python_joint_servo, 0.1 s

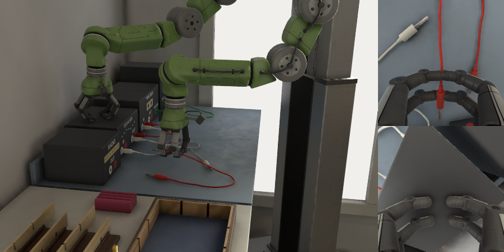R joints -14 34 8 46 138 108 149, 607 -103 107, 3 -14 -99, 98 18 0, 21, tips 18 -21 128, 18 16 128, -18 20 130, -18 -19 130. L joints -16 -11 22 81 142 111 31, 413 116 41, 3 4 -100, 63 78 5, 0, tips 19 6 128, 18 -4 128, -18 -12 128, -18 11 128. Torso joints 816. Base. Camera 750 1315 546, -29 -91 -31, -95 30 1
right.servo_j([-0.240, 0.594, 0.134, 0.811, 2.405, 1.877, 2.604])
right.gripper.move(0.021)
right.move_thumb(0.018, -0.021, 0.128)
right.move_index(0.018, 0.016, 0.128)
right.move_middle(-0.018, 0.020, 0.130)
right.move_ring(-0.018, -0.019, 0.130)
left.servo_j([-0.273, -0.198, 0.381, 1.419, 2.471, 1.932, 0.536])
left.gripper.move(0.000)
left.move_thumb(0.019, 0.006, 0.128)
left.move_index(0.018, -0.004, 0.128)
left.move_middle(-0.018, -0.012, 0.128)
left.move_ring(-0.018, 0.011, 0.128)
torso.move(0.816)
base.move(0.000, 0.000, 0.000)

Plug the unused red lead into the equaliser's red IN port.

right.servo_j([-0.246, 0.610, 0.110, 0.788, 2.410, 1.839, 2.634])
right.gripper.move(0.025)
right.move_thumb(0.018, -0.020, 0.130)
right.move_index(0.018, 0.019, 0.130)
right.move_ring(-0.018, -0.020, 0.130)
left.servo_j([-0.466, -0.106, 0.342, 1.352, 2.379, 1.904, 0.831])
left.move_thumb(0.018, -0.011, 0.115)
left.move_index(0.018, 0.023, 0.106)
left.move_middle(-0.018, 0.016, 0.108)
left.move_ring(-0.018, -0.016, 0.109)
